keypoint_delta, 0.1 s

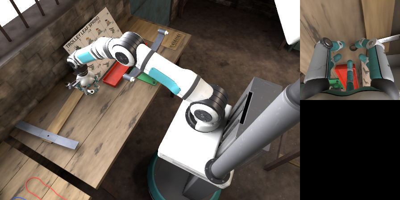R -363 1008 714, 4 100 -2, 3 2 100, 52, tips 0 -34 146, 33 -11 147, 20 28 146, -20 28 147, -32 -11 146. Base. Camera 1923, 0 85 53, 100 0 0

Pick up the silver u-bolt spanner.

R501502500500500496500500505t500500500i500500500m500500500r500500500l499500499 B500500500
